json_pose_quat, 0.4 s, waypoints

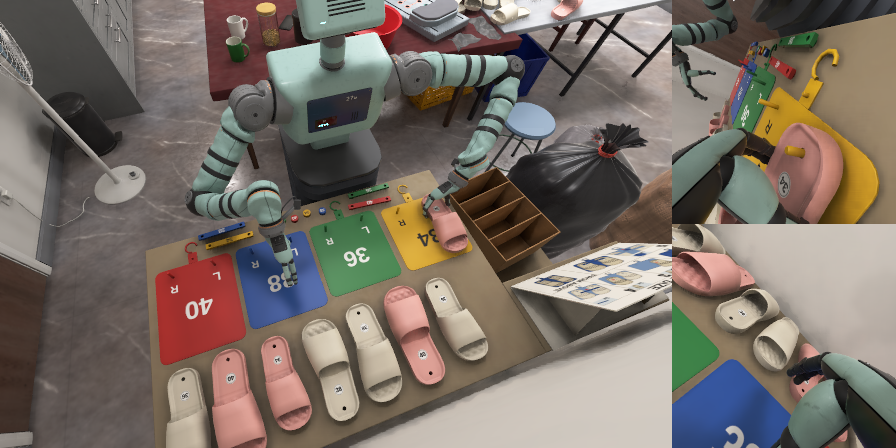R 444 -257 927, 0 0 -100, 100 0 0, 81, tips 13 -16 100, 18 95 101, 3 95 102. L 359 266 815, 31 0 -95, -3 100 -1, 71, tips 10 2 104, 15 -80 106, 2 -82 105. Base. Camera 800 -242 1715, -48 16 -86, 31 95 0
{"right": {"position": [0.444, -0.257, 0.927], "rotation": [0.000, 0.708, 0.706, 0.000], "gripper": 0.081, "thumb": [0.013, -0.016, 0.100], "index": [0.018, 0.095, 0.101], "middle": [0.003, 0.095, 0.102]}, "left": {"position": [0.359, 0.266, 0.815], "rotation": [0.156, -0.014, 0.988, -0.003], "gripper": 0.071, "thumb": [0.010, 0.002, 0.104], "index": [0.015, -0.080, 0.106], "middle": [0.002, -0.082, 0.105]}, "base": [0.000, 0.000, 0.000]}

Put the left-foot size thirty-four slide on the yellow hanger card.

{"right": {"position": [0.446, -0.256, 0.926]}, "left": {"position": [0.361, 0.267, 0.822], "rotation": [0.153, -0.011, 0.988, 0.002], "gripper": 0.055, "thumb": [0.016, -0.044, 0.098], "index": [0.017, -0.051, 0.105], "middle": [0.003, -0.065, 0.104]}}
